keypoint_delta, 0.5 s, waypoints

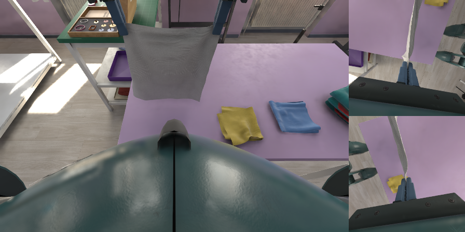R 107 182 380, -7 100 1, -1 -1 100, 2. L -128 182 376, 11 99 0, -1 0 -100, 2. Base. Head 0 57. Camera 1309, 0 84 54, 100 0 0

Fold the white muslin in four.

R502495442502500503503500494 L502495442503500504503500495 B500500500
